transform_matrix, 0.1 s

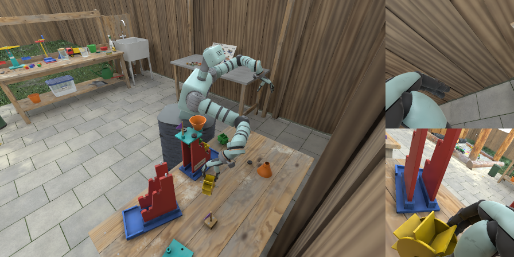R 290 -633 145, -3 -37 -93, -100 9 0, 39, tips 13 12 104, 18 64 105, 3 64 105. L 559 159 276, 0 0 -100, -100 0 0, 81, tips 13 10 103, 18 -89 104, 3 -90 105. Base. Camera 378 -1204 867, -23 78 -59, 97 26 -3
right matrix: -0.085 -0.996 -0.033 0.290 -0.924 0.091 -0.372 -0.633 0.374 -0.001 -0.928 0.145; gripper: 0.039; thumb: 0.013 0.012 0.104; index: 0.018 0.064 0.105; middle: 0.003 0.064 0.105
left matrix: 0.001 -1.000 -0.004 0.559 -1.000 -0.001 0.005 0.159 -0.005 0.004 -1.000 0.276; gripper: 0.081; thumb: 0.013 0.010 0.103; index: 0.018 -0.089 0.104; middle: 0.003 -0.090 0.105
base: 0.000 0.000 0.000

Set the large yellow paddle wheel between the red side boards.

right matrix: -0.094 -0.995 -0.033 0.289 -0.930 0.100 -0.354 -0.633 0.355 -0.003 -0.935 0.181; gripper: 0.024; thumb: 0.014 0.029 0.101; index: 0.017 0.053 0.103; middle: 0.004 0.057 0.104
